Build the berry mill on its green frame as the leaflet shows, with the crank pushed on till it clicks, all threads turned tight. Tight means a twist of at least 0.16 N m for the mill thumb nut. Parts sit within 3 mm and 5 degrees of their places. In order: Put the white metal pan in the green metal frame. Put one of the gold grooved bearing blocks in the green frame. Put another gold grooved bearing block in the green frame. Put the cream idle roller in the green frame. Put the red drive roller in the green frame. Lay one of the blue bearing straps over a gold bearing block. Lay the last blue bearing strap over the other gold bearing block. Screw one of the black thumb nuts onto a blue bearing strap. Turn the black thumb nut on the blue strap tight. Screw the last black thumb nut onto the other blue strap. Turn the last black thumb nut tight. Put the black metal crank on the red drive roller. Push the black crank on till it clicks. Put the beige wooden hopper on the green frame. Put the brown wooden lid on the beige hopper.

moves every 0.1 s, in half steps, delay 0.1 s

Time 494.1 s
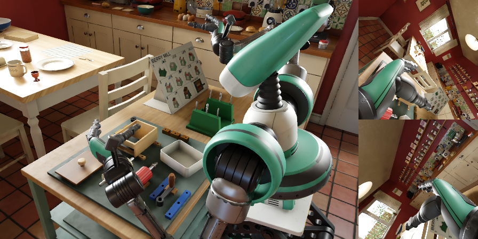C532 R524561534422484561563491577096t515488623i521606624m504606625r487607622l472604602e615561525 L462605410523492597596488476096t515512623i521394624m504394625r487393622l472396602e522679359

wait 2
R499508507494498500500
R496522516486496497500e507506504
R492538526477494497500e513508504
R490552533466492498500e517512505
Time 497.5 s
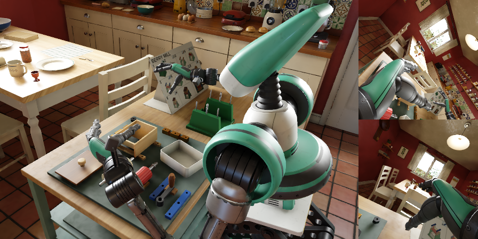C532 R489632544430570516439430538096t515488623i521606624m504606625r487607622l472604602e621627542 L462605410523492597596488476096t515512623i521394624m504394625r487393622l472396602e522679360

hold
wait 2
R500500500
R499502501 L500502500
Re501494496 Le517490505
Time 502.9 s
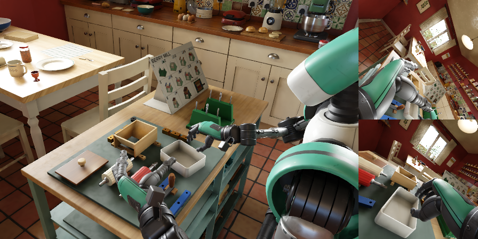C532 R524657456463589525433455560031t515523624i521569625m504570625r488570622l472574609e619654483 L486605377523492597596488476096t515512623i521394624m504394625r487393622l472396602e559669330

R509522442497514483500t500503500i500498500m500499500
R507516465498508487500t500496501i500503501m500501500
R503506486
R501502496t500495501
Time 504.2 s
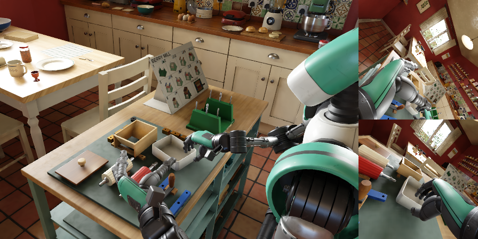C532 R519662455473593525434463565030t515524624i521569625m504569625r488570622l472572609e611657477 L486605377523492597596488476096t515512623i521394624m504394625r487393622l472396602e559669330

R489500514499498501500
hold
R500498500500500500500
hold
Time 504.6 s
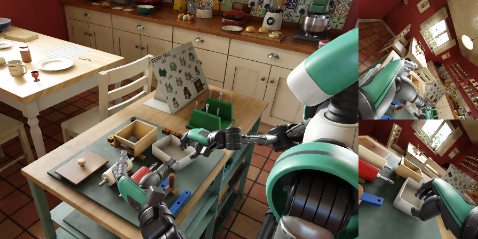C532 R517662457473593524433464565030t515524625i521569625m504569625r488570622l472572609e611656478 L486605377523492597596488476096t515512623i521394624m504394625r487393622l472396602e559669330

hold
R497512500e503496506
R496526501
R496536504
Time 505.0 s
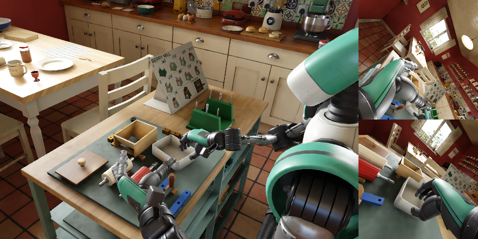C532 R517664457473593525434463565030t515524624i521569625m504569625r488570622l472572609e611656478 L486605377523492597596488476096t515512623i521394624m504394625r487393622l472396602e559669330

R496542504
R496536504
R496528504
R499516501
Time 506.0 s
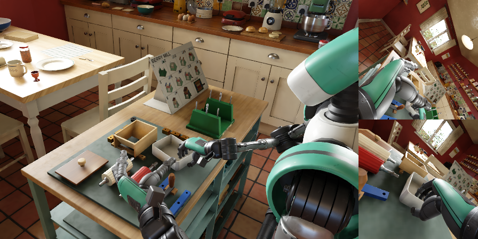C532 R516673458473593525434464565028t515525625i521568626m504569625r488569622l472571609e614657478 L486605377523492597596488476096t515512623i521394624m504394625r487393622l472396602e559668330

Rt500505500i500494500m500495500r500495500l500494500
Rt500504500i500495500m500495500r500495500l500494500
Rt500505500i500494500m500495500r500495500l500494500
Rt500505500i500494500m500495500r500494500l500494500
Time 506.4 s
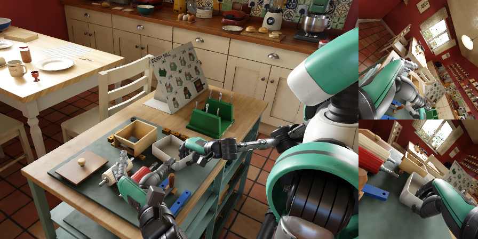C532 R516673458473593525434464565015t515532625i521561626m504562625r488562622l472563609e614657478 L486605377523492597596488476096t515512623i521394624m504394625r487393622l472396602e559668330

Rt500505500i500494500m500495500r500495500l500494500
Rt500505500i500494500m500495500r500494500l500494500
Rt499500500i500494500m500495500r500494500l501499500
Rt500500499m500495500
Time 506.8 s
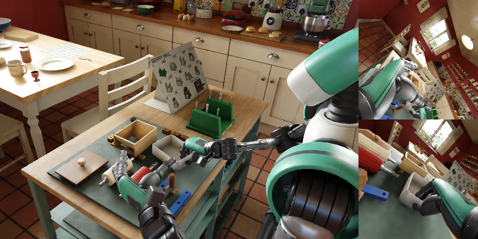C532 R516673458473593525433464565004t515536625i521554626m504556625r488555622l472557610e614657478 L486605377523492597596488476096t515512623i521394624m504394625r487393622l472396602e559668330

Rt500505499i500497499m500500499r500495500l501498499
Rt501514496i499493497m500500499r500498499l500498499
Rt502521493i499491496m500499498r500497499
R500494500t502522492i499490496m500497499r501496498
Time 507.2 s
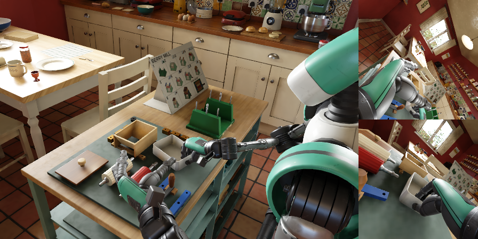C532 R516673458473593525433464565001t515536625i521552626m504553624r487551623l473556609e614657478 L486605377523492597596488476096t515512623i521394624m504394625r487393622l472396602e559668330

R500486500
R500468500i499489495
R500450500i499488495
R500438500e477488509
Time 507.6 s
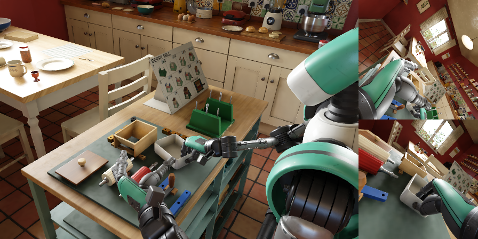C532 R516670458474593524433464565000t516538625i521553626m504552624r488551622l473555609e613657478 L486605377523492597596488476096t515512623i521394624m504394625r487393622l472396602e559668330

R500436500
R500442500
R501458499
R501478499
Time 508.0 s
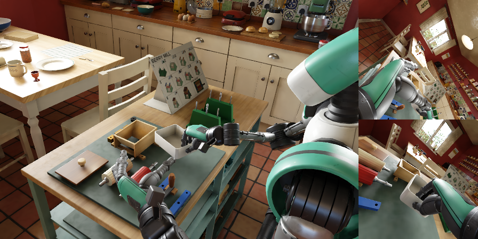C532 R516658459473593524433464565000t516539625i521553626m504552624r488551622l473555609e608654479 L486605377523492597596488476096t515512623i521394624m504394625r487393622l472396602e559668330

R500490500
hold
Rt500519492
hold
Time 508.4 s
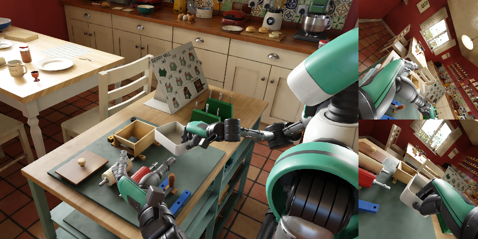C532 R516655458473593524433464565000t516539625i521553626m504552624r488551622l473555609e607654479 L486605377523492597596488476096t515512623i521394624m504394625r487393622l472396602e559668330

R501494504501498501500
R504484510
R507468524501496501500
R512450539501494501500
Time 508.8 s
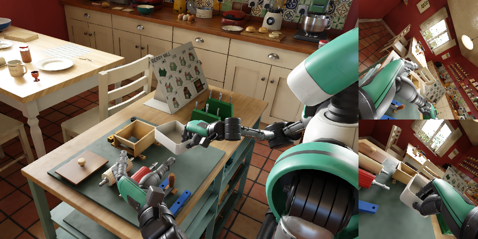C532 R516653460473593524433464564000t516539624i521553626m504552624r488551622l473555609e608653480 L486605377523492597596488476096t515512623i521394624m504394625r487393622l472396602e559668330

R518434556501490501500e520472542
R522426566501488501500e527466549
R526424573503488500500e536464549
R529426579503488500500e544462546
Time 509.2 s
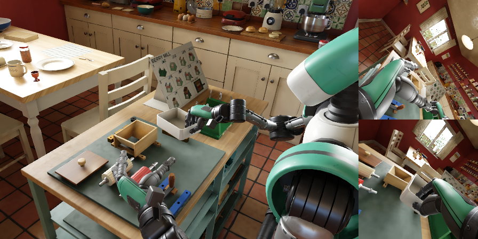C532 R519642470471593523429463560000t516539624i521553626m504552624r488551622l473555609e611649487 L486605377523492597596488476096t515512623i521394624m504394625r487393622l472396602e559669330

R533434583503486503500e560462545
R541446587503486503500t500518493m500497498
R548460591501486501500
R555472593501488501500
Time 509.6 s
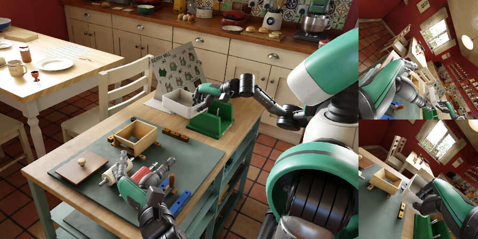C532 R526629487468592521424462552000t516539624i521553626m504552624r488551622l473555609e623641496 L486605377523492597596488476096t515512623i521394624m504394625r487393622l472396602e559669330

R562484588503488503500
R569492584504488501500
R573496580504490501500e600492475
R577498576501492501500e577520458
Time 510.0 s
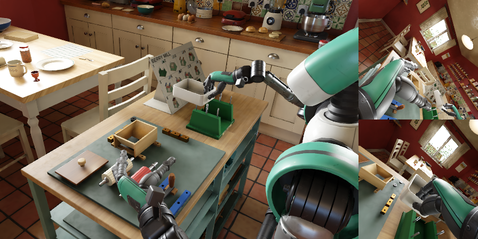C532 R538626505466592519419461544000t516539624i521553626m504552624r488551622l473555609e646634498 L486605377523492597596488476096t515512623i521394624m504394625r487393622l472396602e559668330

R579508571501492501500e557538447
R579522566503494500500
R577534559503496500500
R571538550
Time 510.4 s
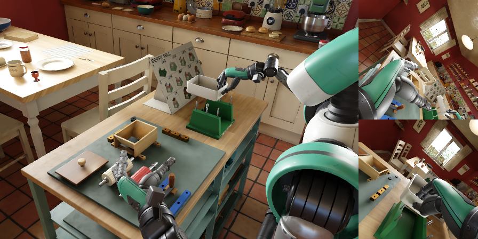C532 R554628520465592518417460539000t516539624i521553626m504552624r488551622l473555609e660640488 L486605377523492597596488476096t515512623i521394624m504394625r487393622l472396602e559669330

R557534539500498500500
R537522525
R520510514
R509502506
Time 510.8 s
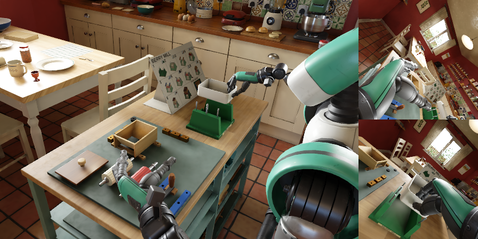C532 R566635528464592517416460537000t516539624i521553626m504552624r488551622l473555609e665646479 L486605377523492597596488476096t515512623i521394624m504394625r487393622l472396602e559669330

hold
hold
hold
Rt499518493r500496498
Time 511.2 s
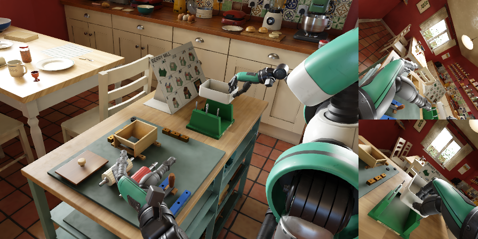C532 R567635529465592517416461537000t516539624i521553626m504552624r488551622l473555609e665646478 L486605377523492597596488476096t515512623i521394624m504394625r487393622l472396602e559669330

hold
R499496499
hold
hold
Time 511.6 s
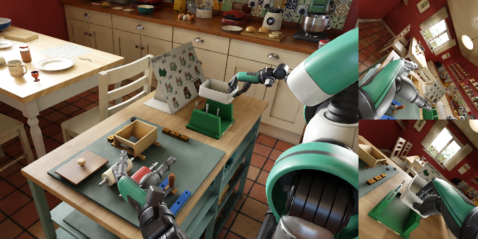C532 R567635529465592517416461537000t516539624i521553626m504552624r487550622l473555609e665646478 L486605377523492597596488476096t515512623i521394624m504394625r487393622l472396602e559669330

hold
R499508499501498501500
R496520499
R496540499500498503500
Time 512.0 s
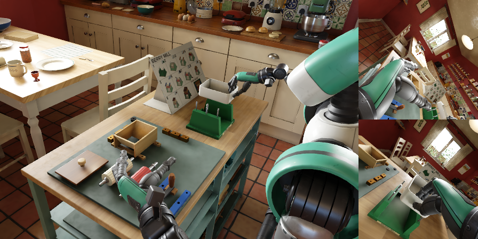C532 R566635529464592518416460537000t516539624i521553626m504552624r487550622l473555609e665646478 L486605377523492597596488476096t515512623i521394624m504394625r487393622l472396602e559669330

R496552499
R499562499
R500564500
R500564500
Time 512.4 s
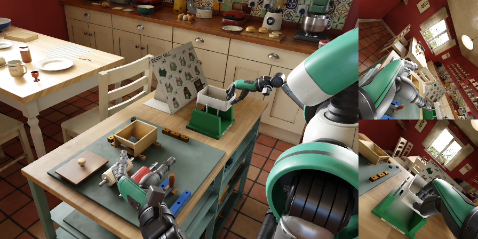C532 R565646529463592517416460536000t516539624i521553626m504552624r487550622l473555609e666650473 L486605377523492597596488476096t515512623i521394624m504394625r487393622l472396602e559669330

R500564500
R500562500
R497560500
R496550501t498517494i499487495r501496498
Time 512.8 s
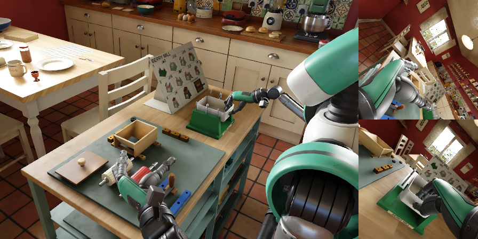C532 R565661529463592517416460536000t516538624i521553626m504552624r487550622l473555609e667653465 L486605377523492597596488476096t515512623i521394624m504394625r487393622l472396602e559669330

R493538504
R493528504
R493520504
R496510501500500500500
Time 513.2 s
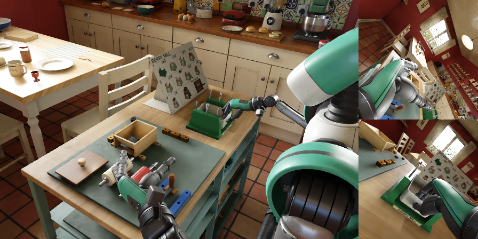C532 R564669530463591517416460536000t515538625i522552626m504552624r487550622l473555609e666654464 L486605377523492597596488476096t515512623i521394624m504394625r487393622l472396602e559669330

hold
hold
hold
hold
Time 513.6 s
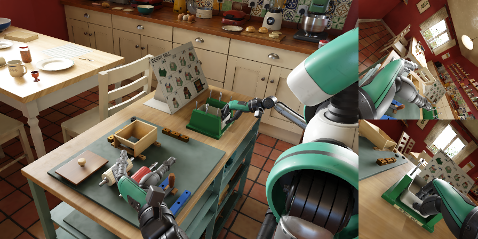C532 R563670530464592517416460537000t515538625i522552626m504552624r487550622l473555609e666654465 L486605377523492597596488476096t515512623i521394624m504394625r487393622l472396602e559669330

hold
R500498500500502500500
hold
R500500500500502500500
R500506500
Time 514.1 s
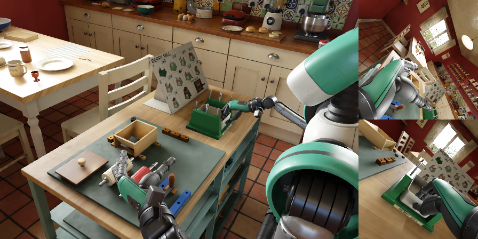C532 R563670530464592517416461537000t515538625i522552626m504552624r487550622l473555609e666655465 L486605377523492597596488476096t515512623i521394624m504394625r487393622l472396602e559669330

R500508500500500500500
R500506500
hold
hold
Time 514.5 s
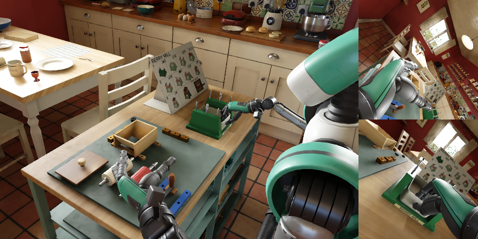C532 R563672531465592516416461538000t515538625i522552626m504552624r487550622l473555609e665655464 L486605377523492597596488476096t515512623i521394624m504394625r487393622l472396602e559669330

R501500499500500500500t499514495i499491496m501498499r501497499
Rt500505499i499497499m500499500r500499500
Rt500499500i500501500m500501500r500501500l500501500
Rt500498500i500501500m499501500r500501500l500502500
